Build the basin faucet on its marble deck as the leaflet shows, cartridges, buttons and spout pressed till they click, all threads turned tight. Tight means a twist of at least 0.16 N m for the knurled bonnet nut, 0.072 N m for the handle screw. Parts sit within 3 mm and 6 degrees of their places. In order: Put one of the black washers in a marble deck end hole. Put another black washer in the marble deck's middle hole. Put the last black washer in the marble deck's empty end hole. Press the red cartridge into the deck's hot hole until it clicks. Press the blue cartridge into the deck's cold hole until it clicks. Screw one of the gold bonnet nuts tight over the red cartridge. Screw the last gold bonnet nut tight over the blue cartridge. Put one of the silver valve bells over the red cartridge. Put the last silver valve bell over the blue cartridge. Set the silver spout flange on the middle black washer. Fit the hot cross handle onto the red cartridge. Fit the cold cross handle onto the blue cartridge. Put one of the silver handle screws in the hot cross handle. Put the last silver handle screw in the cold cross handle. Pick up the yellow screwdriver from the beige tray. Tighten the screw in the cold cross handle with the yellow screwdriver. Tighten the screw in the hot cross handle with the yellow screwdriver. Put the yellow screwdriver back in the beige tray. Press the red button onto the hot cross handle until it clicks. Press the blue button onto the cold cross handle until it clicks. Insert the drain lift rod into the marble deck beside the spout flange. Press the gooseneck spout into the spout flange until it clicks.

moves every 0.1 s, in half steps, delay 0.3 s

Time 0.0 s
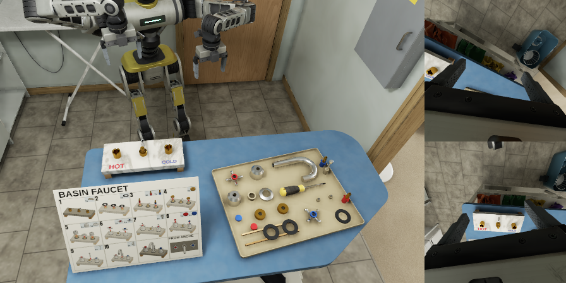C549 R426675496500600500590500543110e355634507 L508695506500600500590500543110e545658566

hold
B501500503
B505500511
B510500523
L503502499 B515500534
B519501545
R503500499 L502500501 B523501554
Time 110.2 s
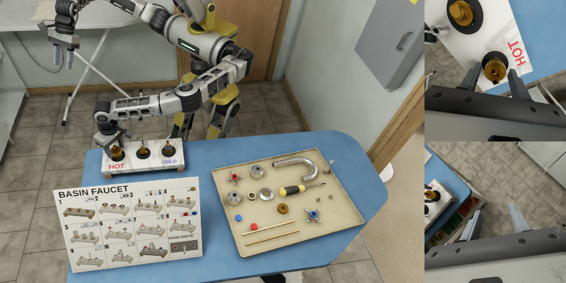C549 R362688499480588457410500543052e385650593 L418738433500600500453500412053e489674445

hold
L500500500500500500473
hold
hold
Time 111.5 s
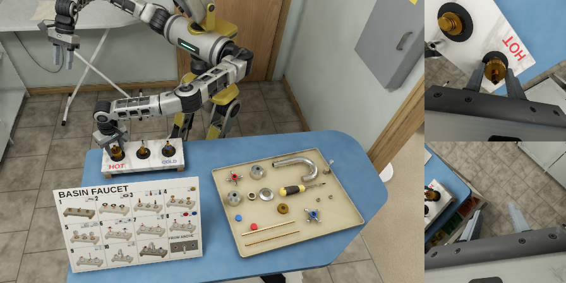C549 R362688499480588457410500543052e385650593 L418738433500600500421500439040e489675445

L500500500500604500500
L500500500500604500500
L500500500500604500500
L500500500500604500500
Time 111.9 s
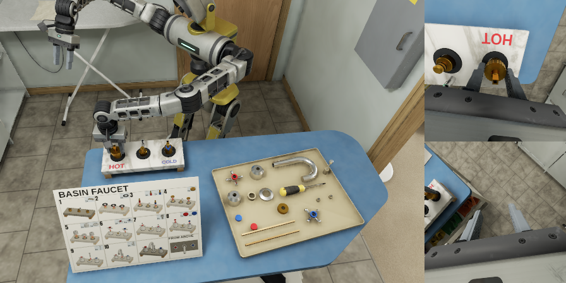C549 R362688499480588457410500543052e385650593 L418738433500600500401500512040e489675445

L500500500500604500500
L500500500500604500500
L500500500500604500500
L500500500500604500500
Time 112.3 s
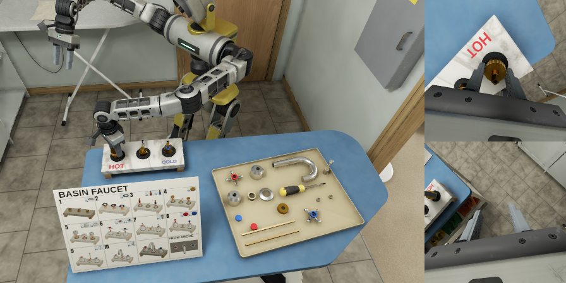C549 R362688499480588457410500543052e385650593 L418738433500600500438500578040e489676444

L500500500500604500500
L500500500500604500500
L500500500500580500500
L500500500500540500500
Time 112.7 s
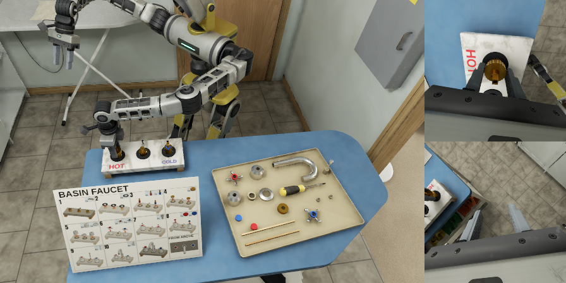C549 R362688499480588457410500543052e385650593 L418738433500600500501500600040e489676444

hold
hold
L500500500500516500500
L500500500500534500500
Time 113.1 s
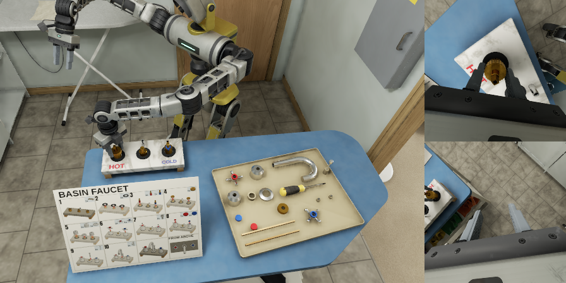C549 R362688499480588457410500543052e385650593 L418738433500600500562500578040e489677444

L500500500500542500500
L500500500500542500500
L500500500500542500500
L500500500501542498500
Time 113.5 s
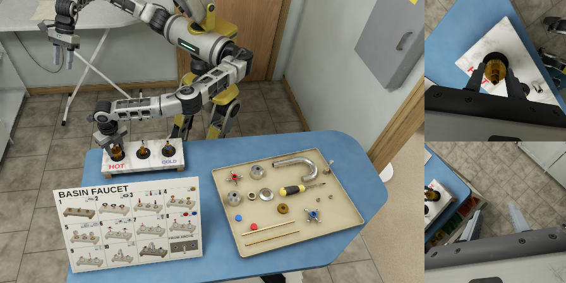C549 R362688499480588457410500543052e385650593 L418738433500600500572500570040e489677444

L500500500500542500500
L500500500500542500500
L500500500501542498500
L500500500500542500500
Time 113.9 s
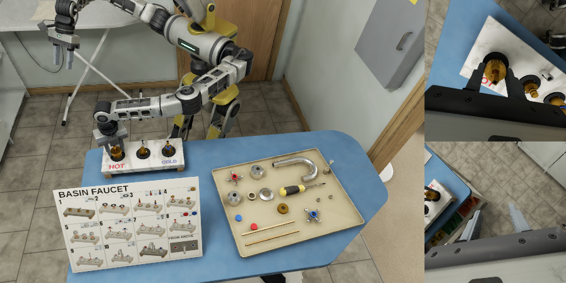C549 R362688499480588457410500543052e385650593 L418738433500600500590500544040e489677444

L500500500500542500500
L500500500500542500500
L500500500500542500500
L500500500500542500500
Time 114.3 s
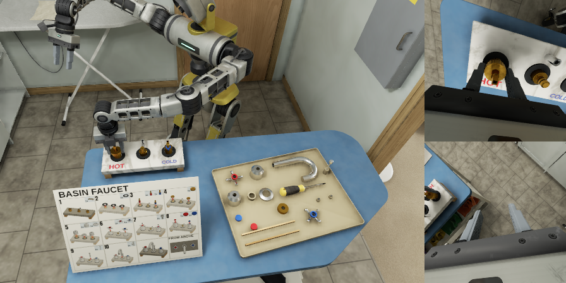C549 R362688499480588457410500543052e385650593 L418738433500600500599500513040e489677444

L500500500500544500500
L500500500500542500500
L500500500500532500500
L500500500500522500500
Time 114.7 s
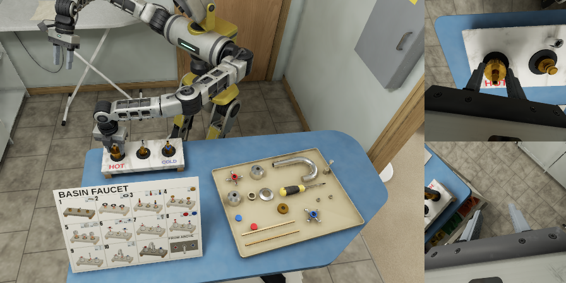C549 R362688499480588457410500543052e385650593 L418738433500600500599500483040e489677444

L500500500500516500500
L500500500500514500500
L500500500500498500500
hold
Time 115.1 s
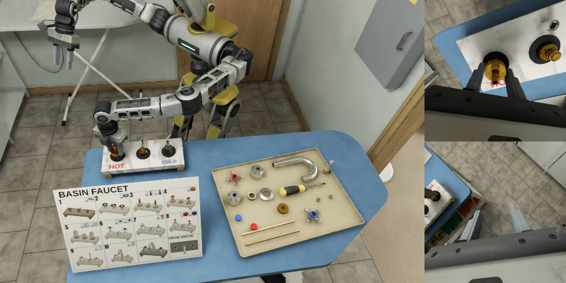C549 R362688499480588457410500543052e385650593 L418738433500600500592500460039e489677444

hold
hold
hold
L500500500500498500512
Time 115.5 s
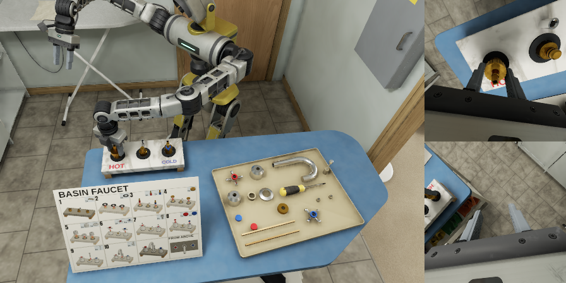C549 R362688499480588457410500543052e385650593 L418738433500600500591500459039e489677444

hold
hold
hold
L500494500
L500474500
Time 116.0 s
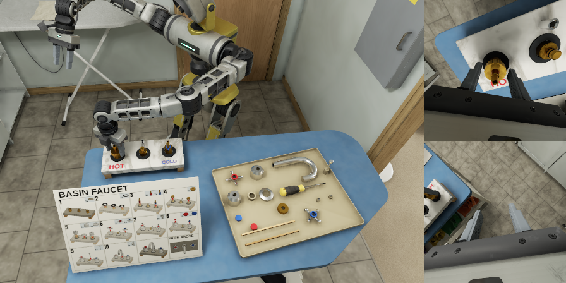C549 R362688499480588457410500543052e385650593 L418738433500600500591500460051e489677444

L500448500
L502422501
L504406499500498500500
L516400495500492500500
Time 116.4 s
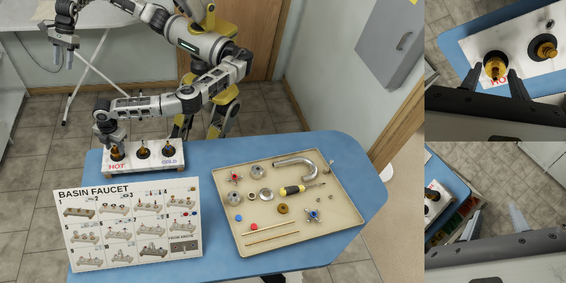C549 R362688499480588457410500543052e385650593 L418736433500600500592500460051e489676444

L533406488500482500500
L559424481500468500500
L578446475500458500500
L592472471503452499500
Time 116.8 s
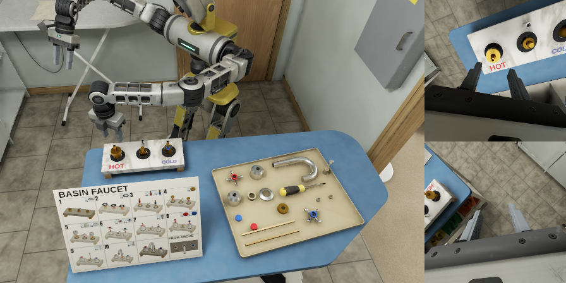C549 R362688499480588457410500543052e385650593 L420714432499600500593500464051e491666443

L598492469503448499500
L599504467500448500500
L599508467500448500500
L601510468503446499500
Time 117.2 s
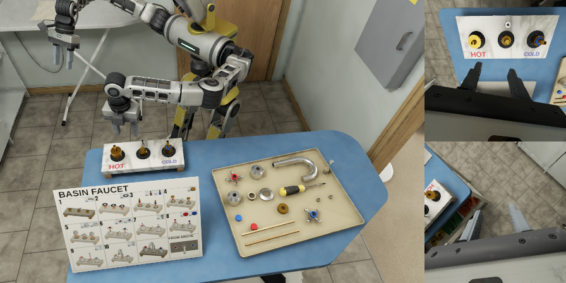C549 R362688499480588457410500543052e385650593 L438704427500600500600500495051e506660435

L601510468503446499500
L599510467501446498500
L599510467501448498500e595506499
L599510467501448498500e595506506
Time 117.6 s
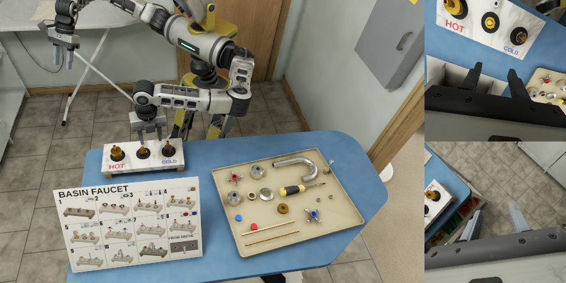C549 R362688499480588457410500543052e385650593 L460705420499600500594501535051e528661428

L598510469500448500500e593512511
L598512469500448500500e589516517
L599514467501448498500e582516520
L599514467501448498500e576516525
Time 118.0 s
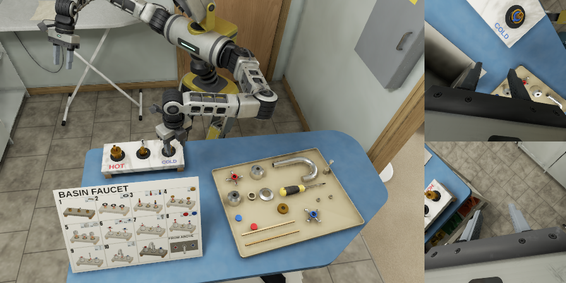C549 R362688499480588457410500543052e385650593 L481707414499600500573501569051e549663428

L598514469500448500500e576514531
L598514469500448500500e571516534
L598516469501448498500
L599518467501448498500
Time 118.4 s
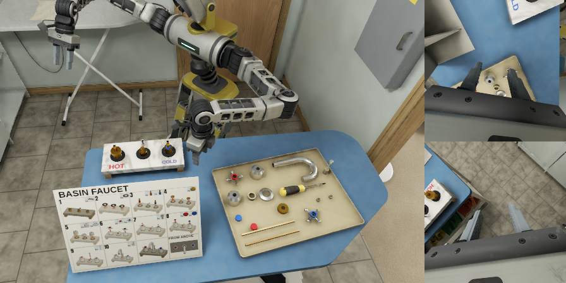C549 R362688499480588457410500543052e385650593 L503710407500600500541500591051e568667433

L597518466500448500500
L597518468500448500500
L598518469500448500500
L598520469501448498500
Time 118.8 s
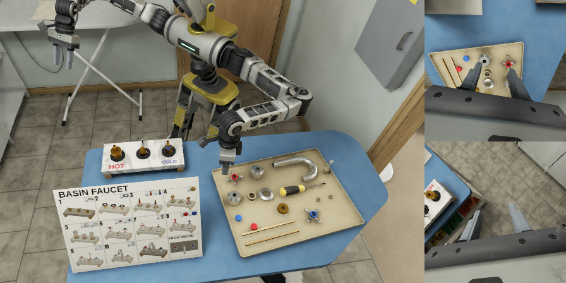C549 R362688499480588457410500543052e385650593 L525714401500600500502500600051e582671441

L597520468501448498500
L597520468498448499500
L597520468498448499500
L597526468500450500500
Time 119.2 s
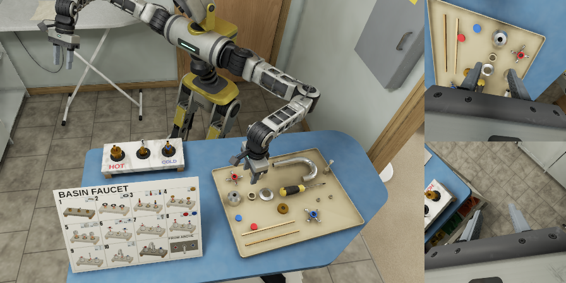C549 R362688499480588457410500543052e385650593 L544718395499600500468500595051e591674448

L592538471500452500500
L580556475501458498500
L564572479501466498500
L540582486498478499500
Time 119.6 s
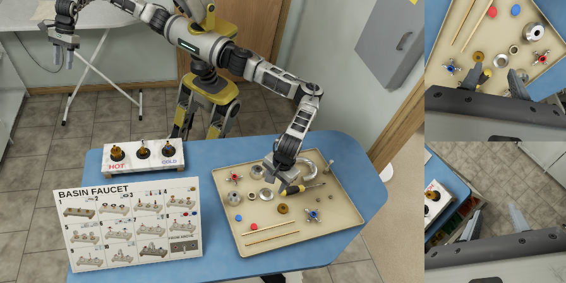C549 R362688499480588457410500543052e385650593 L567724388499600500430499572051e596676454

L523582493498488499500
L509562497
L501540498
L498518499
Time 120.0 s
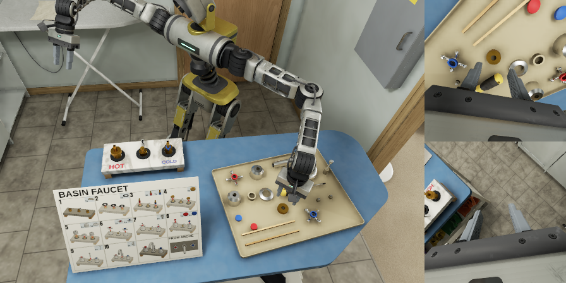C549 R362688499480588457410500543052e385650593 L580740384500600500416500555051e596676454

hold
hold
hold
L499516502
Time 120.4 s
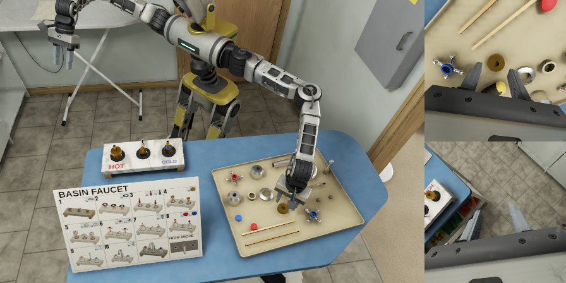C549 R362688499480588457410500543052e385650593 L580747384500600500416500554051e595677453

L499532504
L499540502
L499538502
L500530500
L500520500
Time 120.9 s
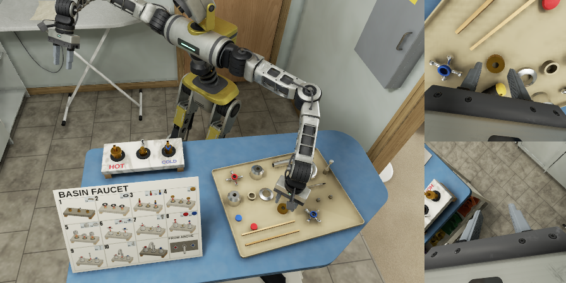C549 R362688499480588457410500543052e385650593 L580750385500600500416500554051e595677453

L500510500
hold
hold
L500500500500500500483
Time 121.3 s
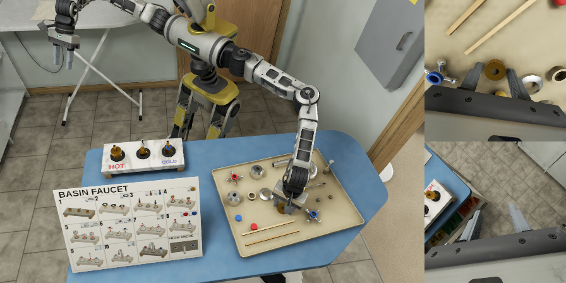C549 R362688499480588457410500543052e385650593 L580757385500600500416500554051e594677451

hold
hold
hold
hold
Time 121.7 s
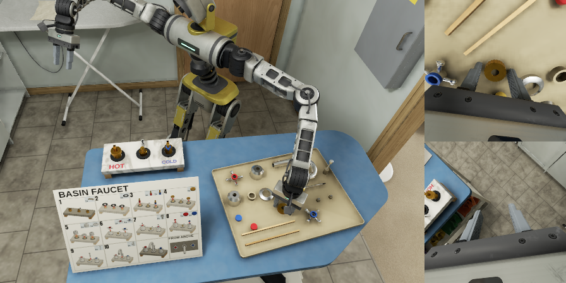C549 R362688499480588457410500543052e385650593 L580757385500600500416500554045e593677451

L500500500500500500491
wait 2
L497476501
L492452506
L471438518500502500500
L446438529500506500500
L426452539500508500500
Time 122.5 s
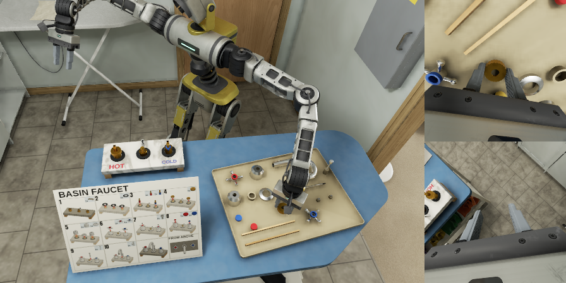C549 R362688499480588457410500543052e385650593 L580757385500600500416500554039e594677452

L414470545502510501500
L411478549502510501500
L408480550500510500500
L408480550500510500500
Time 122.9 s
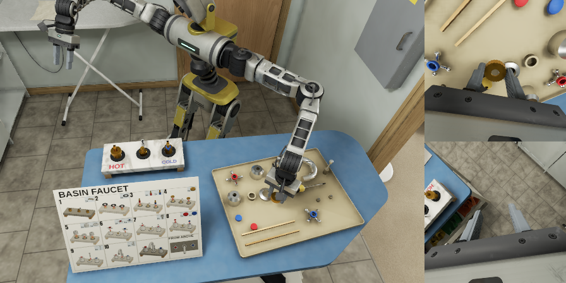C549 R362688499480588457410500543052e385650593 L569743390500600499418500557039e598676456

L410480551502510501500
L408478550502510501500
L410478551502510501500
L408478550500510500500
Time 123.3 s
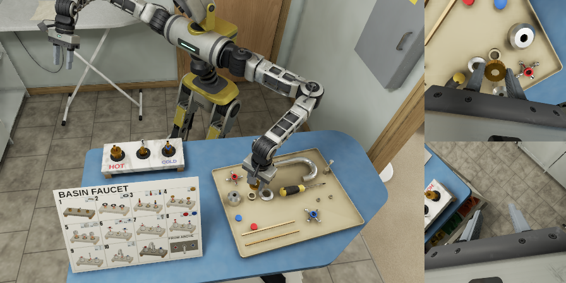C549 R362688499480588457410500543052e385650593 L552739399500600499422501562039e597676455

L408480550500510500500
L408480550501510503500
Re500500500 L410478551501510503500e447490457
L411478549500510500500e438484457
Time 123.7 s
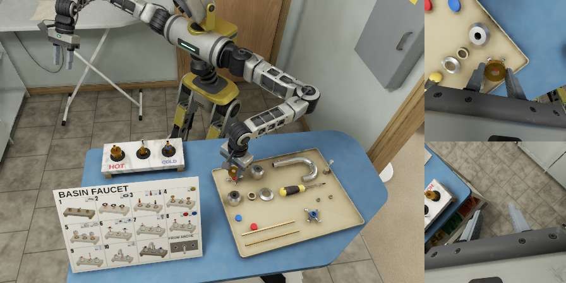C549 R362688499480588457410500543052e385650593 L529734411501600500427501569039e591676448

L411478549500510500500
L410480551502510501500
L408478550500510500500
L408478550500510500500
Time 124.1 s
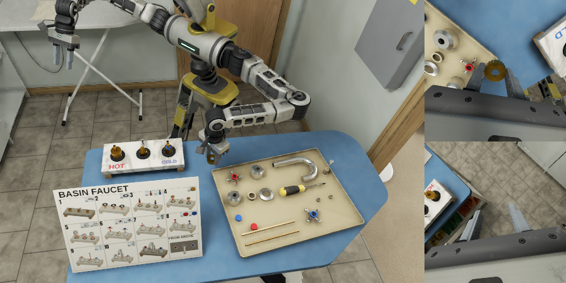C549 R362688499480588457410500543052e385650593 L512730420500600499432500573039e580674439

L411478549499510502500
L413480547501510503500
L421482544502508501500e411482488
L441494531500506500500
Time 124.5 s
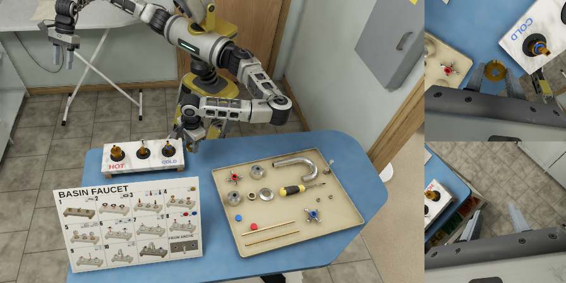C549 R362688499480588457410500543052e385650593 L489725432501600500439501579039e561672430

L464504520
L484506510500502500500
hold
hold
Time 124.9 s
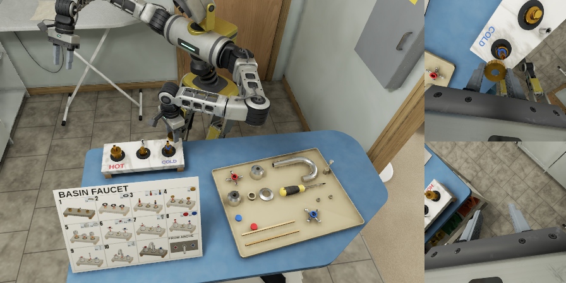C549 R362688499480588457410500543052e385650593 L473722441500600500444500583039e543669427

hold
L492510493
L485520489502500501500
L488522492
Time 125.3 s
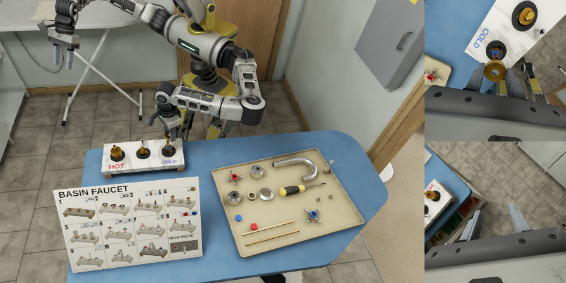C549 R362688499480588457410500543052e385650593 L471722442500600500444500583039e541669426

L497518497
L500518500
L500520500
L500532500
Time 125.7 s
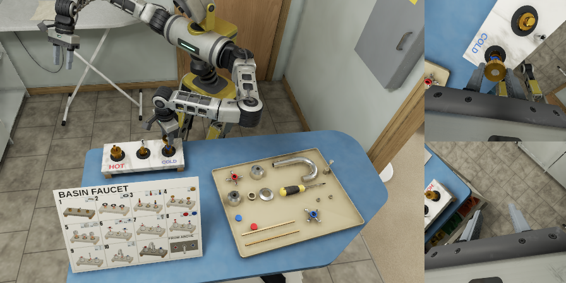C549 R362688499480588457410500543052e385650593 L468726440500600501444500583039e539671426

L500540500
L500536500
L500526500
L500512500
